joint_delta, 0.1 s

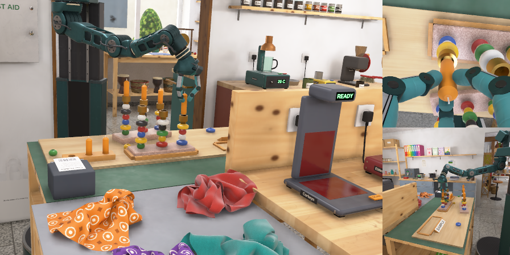R joints -57 72 39 24 -79 144, 393 570 228, 0 0 -100, 9 -100 0, 16, tips 0 -14 152, 15 9 152, -15 9 152. Torso joints 695. Base. Camera 1950 678 525, -97 -5 -26, -7 100 6

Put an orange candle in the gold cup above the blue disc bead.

R500493494501512494485t500509496i488495494m513492493 B500500500
